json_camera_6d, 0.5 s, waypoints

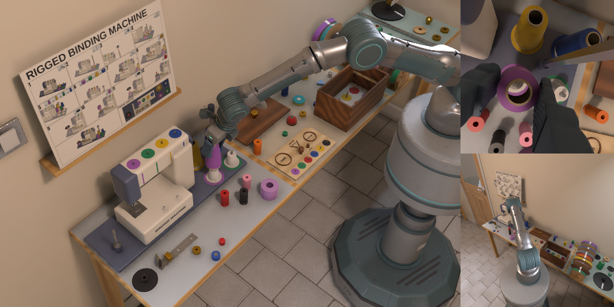R -42 -31 1619, -20 42 89, 66 -61 44, 40. Base. Camera 1341, 0 -68 -74
{"arm": {"position": [-0.042, -0.031, 1.619], "rotation": [-0.722, -0.674, 0.156, 0.663, -0.609, 0.436], "gripper": 0.040}, "base": [0.000, 0.000, 0.000]}

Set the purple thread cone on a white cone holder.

{"arm": {"position": [-0.042, 0.005, 1.657], "rotation": [-0.721, -0.675, 0.155, 0.663, -0.608, 0.437], "gripper": 0.032}, "base": [0.000, 0.000, 0.000]}
